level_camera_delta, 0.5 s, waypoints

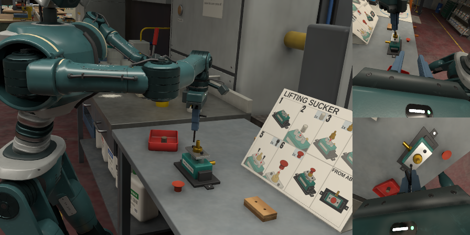R 80 391 1121, 0 100 1, -23 1 -97, 4. L -61 346 1308, 22 35 -91, -97 0 -23, 36. Base. Camera 547, 1 31 95, 100 -5 0

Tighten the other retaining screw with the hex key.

R507468485501367498496 L500500500 B500500500
